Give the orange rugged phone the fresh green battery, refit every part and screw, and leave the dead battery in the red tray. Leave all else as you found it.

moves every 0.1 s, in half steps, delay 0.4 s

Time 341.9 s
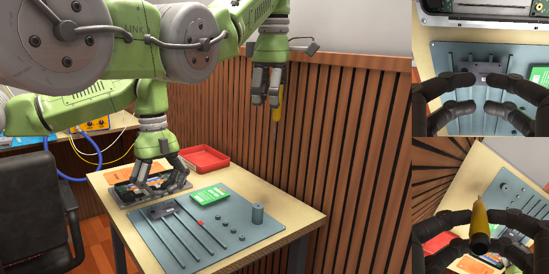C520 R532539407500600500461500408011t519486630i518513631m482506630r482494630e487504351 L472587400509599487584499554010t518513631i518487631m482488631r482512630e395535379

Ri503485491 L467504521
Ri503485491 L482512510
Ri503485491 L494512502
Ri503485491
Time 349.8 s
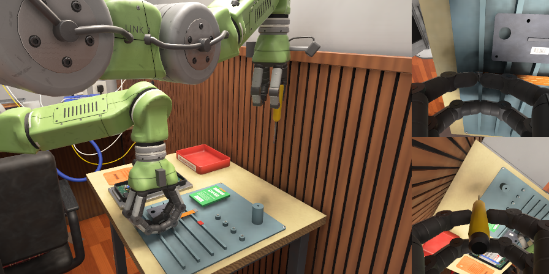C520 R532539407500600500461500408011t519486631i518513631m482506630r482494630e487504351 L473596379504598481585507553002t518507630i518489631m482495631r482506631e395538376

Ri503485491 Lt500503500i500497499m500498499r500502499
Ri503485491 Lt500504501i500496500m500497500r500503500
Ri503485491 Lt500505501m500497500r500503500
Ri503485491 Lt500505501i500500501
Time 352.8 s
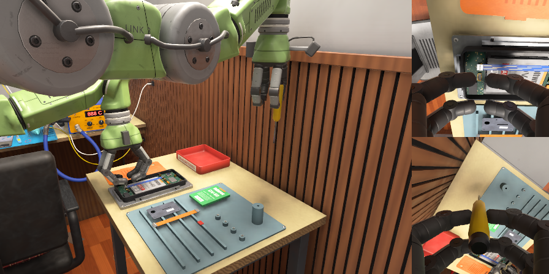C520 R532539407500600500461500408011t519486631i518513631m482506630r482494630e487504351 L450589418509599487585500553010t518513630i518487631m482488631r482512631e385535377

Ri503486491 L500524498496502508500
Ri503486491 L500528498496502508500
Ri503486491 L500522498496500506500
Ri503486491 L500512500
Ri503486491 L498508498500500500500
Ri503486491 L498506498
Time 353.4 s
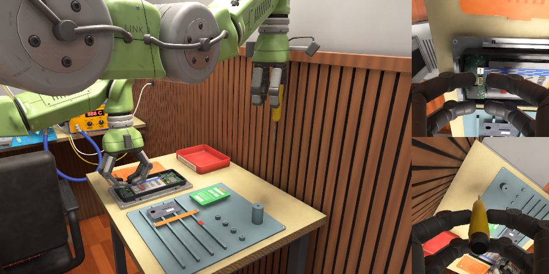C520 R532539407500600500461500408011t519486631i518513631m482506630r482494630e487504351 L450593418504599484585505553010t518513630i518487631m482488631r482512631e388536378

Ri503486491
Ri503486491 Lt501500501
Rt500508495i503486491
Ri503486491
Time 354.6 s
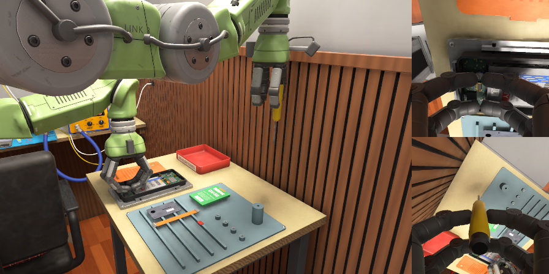C520 R532539407500600500461500408011t519486630i518513631m482506630r482494630e487504351 L450595418503599484585506553003t519507630i518488630m482493631r482507631e388536379

Ri503486492 Lt500489491i500523485m500521483r500479483
Ri503486492
Ri503486492 Lt500487490m500521484
Ri503486492 Lr500480485
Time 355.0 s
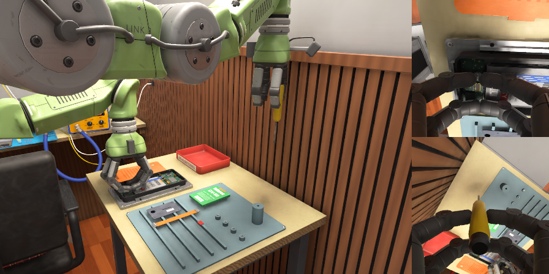C520 R532539407500600500461500408011t519486630i518513631m482506630r482494630e487504351 L450595418503599484585506553002t519506630i518488630m482494631r482506631e388536379

Ri503486492
Ri503486492
Ri503486492
Ri503486492 L496504498
Ri503486492 L496500498
Ri503486492 L496498498
Ri503486492 L496496498
Ri503486492 L496494498
Ri503486492 L498490498
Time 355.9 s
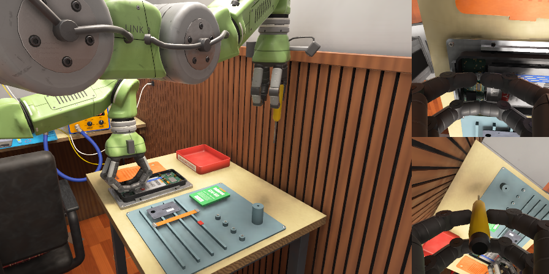C520 R532539407500600500461500408011t519486630i518513631m482506630r482494630e487504351 L450595418503599484585506552002t519507630i518488630m482495630r482505630e388536379

Ri503486492 L498486498
Ri503486492 L498480498t499488491i500520486m500518487r500482487
Ri503486492 L498482498t499491494i500514491m500513492r500487492
Ri503486492 Lt500494496i500511494m500510495r500491495
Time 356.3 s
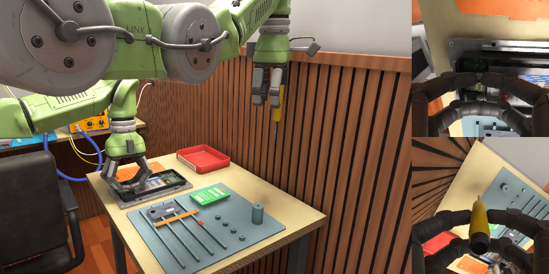C520 R532539407500600500461500408011t519486630i518513631m482506630r482494630e487504351 L450595418503599483585506552002t519507630i518489631m482495630r482505630e388536379

Ri503486492
Ri503486492 Lm500510494
Ri503486492 Lr500490494
Ri503486492
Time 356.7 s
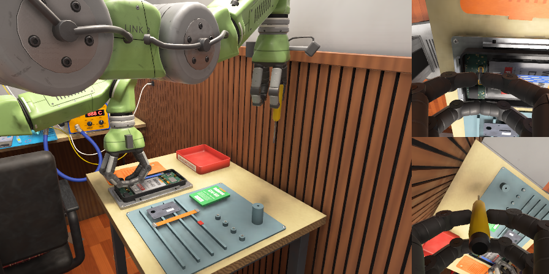C520 R532539407500600500461500408011t519486630i518513631m482506630r482494630e487504351 L450591418503599484585506553002t518507631i518489631m482495630r482505630e388535379

Ri503486492
Ri503486492
Ri503486492
Ri503486492 L502492492502500496500
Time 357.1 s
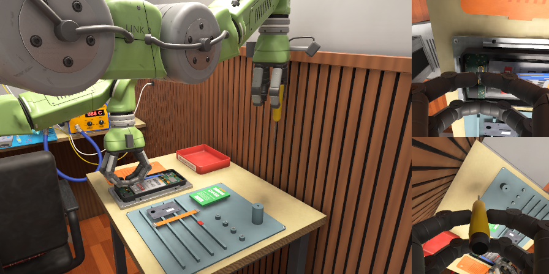C520 R532539407500600500461500408011t519486630i518513631m482506630r482494630e487504351 L450591418503599483585506553002t519508631i518489631m482495631r482505630e388535379

Ri503486492 L509482480504500490500
Ri503486492 L521480461504500490500
Ri503486492 L534488441
Ri503486492 L542496429
Ri503486492 L544500425t499493495i500511493m500511493r500489494
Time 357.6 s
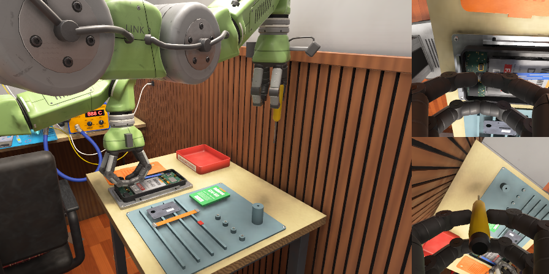C520 R532539407500600500461500408011t519486630i518513631m482506630r482494630e487504351 L451590416506599485585503553002t519508631i518489631m482495631r482505630e387535377

Ri503486492 L544500425t499491493i500514491m500513491r500487491e510500500
Ri503486492 L544498425t500490493i500516490m500515490r500485490e516498500
Ri503486492 L542498425498500500500t500488492i500518488m500517488r500483488
Ri503486492 L542500425t500487490i500520486m500519486r500481486
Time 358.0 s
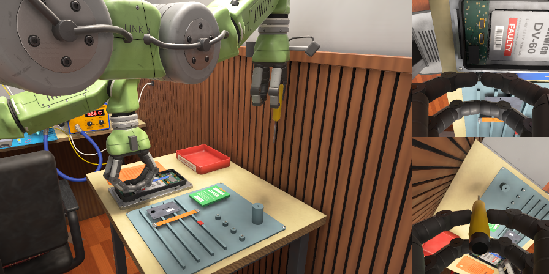C520 R532539407500600500461500408011t519486630i518513631m482506630r482494630e487504351 L458588404508599486585500553002t519508631i518489631m482495631r482505630e386536376

Ri503486492 L542500427t500486489i500521484m500521484r500480485
Ri503486492 L542500429
Ri503486492 L536506441498500500500
Ri503486492 L523518461
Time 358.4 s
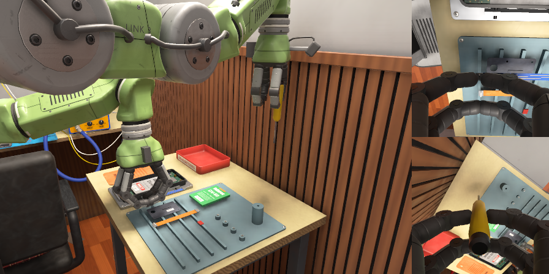C520 R532539407500600500461500408011t519486630i518513631m482506630r482494630e487504351 L469588387508599486585501553002t518507631i518489631m482495630r482505630e390536376

Ri503486492 L509528480
Ri503486492 L500530494t500487490i500519486m500518486r500482487
Ri503486492 L498524500t500491493i500514491m500513491r500487491
Ri503486492 L498516500t500494495i500510494m500510494r500490494
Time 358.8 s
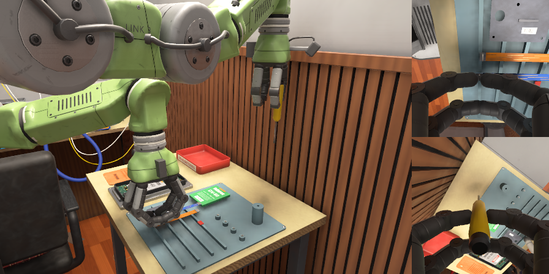C520 R532539407500600500461500408011t519486630i518513631m482506630r482494630e487504351 L476590375507599486585502553002t518507631i518489631m482495630r482505630e394537375

Ri503486492 L498508498
Ri503486492
Ri503486492 L498500500
Ri503486492
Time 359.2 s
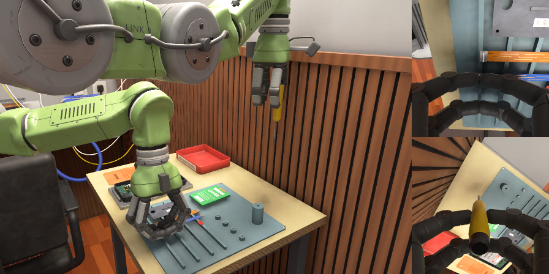C520 R532539407500600500461500408011t519486630i518513631m482506630r482494630e487504351 L477595374507599485585502553002t518507631i518489631m482495630r482505630e395538375

Ri503486492
Ri503486492 Lt500497498i500505497m500505497r500495497
Ri503486492 Lt501500500i500501500m500501500r500499500
Ri503486492 Lt500501500i500499500m500499500r500501500
Ri503486492 Lt500502500i500498500m500499500r500501500
Ri503486492 Lt500503500i500497500m500498499r500502499
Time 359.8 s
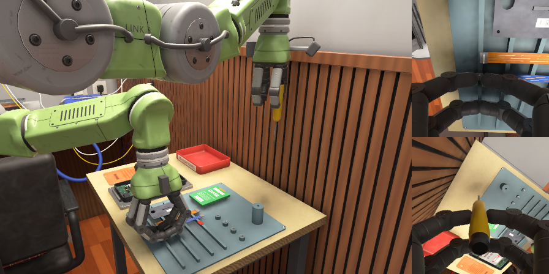C520 R532539407500600500461500408011t519486630i518513631m482506630r482494630e487504351 L477596374507599485585502553002t518508630i518489631m482495630r482505630e395539375

Ri503486492 Lt500504500i500496500m500498499r500502499
Ri503486492 Lt500504500i500498500m500497499r500503499
Ri503486492 Lt500504500i500501500m500498500r500502500
Ri503486492 Lt500501500
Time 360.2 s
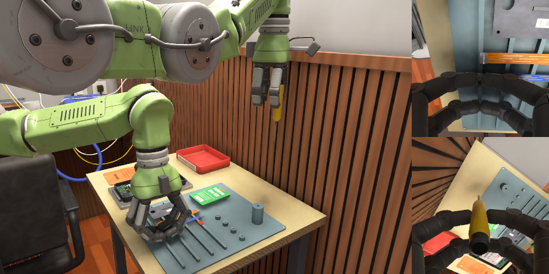C520 R532539407500600500461500408011t519486630i518513631m482506630r482494630e487504351 L476596374507599485585502553003t518508630i518489631m482493631r482507631e395539375

Ri503486492 Li500501500
Ri503486492 L498490498
Ri503486492 L498472498
Ri503486492 L500456500502500498500m500497500r500502500
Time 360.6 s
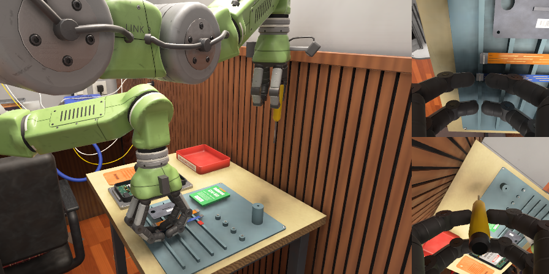C520 R532539407500600500461500408011t519486630i518513631m482506630r482494630e487504351 L476596374507599485585502553011t518513630i518486631m482490630r482510630e395539375

Ri503486492 L500448500
Ri503486492 L498458498r500502501
Ri503486492 L498478498
Ri503486492
